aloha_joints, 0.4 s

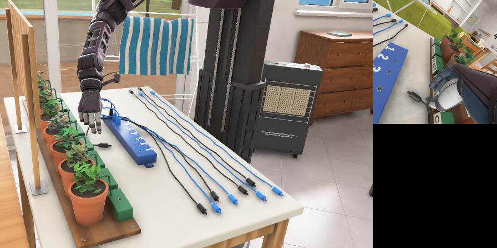R joints 47 23 -86 62 81 -23 -21, 500 -9 64, -5 12 -99, 62 78 6, 18, tips 13 24 104, 19 54 105, 5 55 105, -8 34 56, -18 33 50. Torso joints 841. Base. Camera 1025 857 536, -66 -63 -40, -72 69 9
[0.825, 0.400, -1.509, 1.090, 1.420, -0.396, -0.365, 0.23, 0.013, 0.024, 0.104, 0.019, 0.054, 0.105, 0.005, 0.055, 0.105, -0.008, 0.034, 0.056, -0.018, 0.033, 0.050, 0.841, 0.000, 0.000, 0.000]

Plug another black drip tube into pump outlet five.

[0.755, 0.312, -1.494, 0.931, 1.567, -0.349, -0.584, 0.23, 0.013, 0.024, 0.104, 0.019, 0.055, 0.105, 0.005, 0.055, 0.105, -0.008, 0.034, 0.056, -0.018, 0.033, 0.050, 0.842, 0.000, 0.000, 0.000]
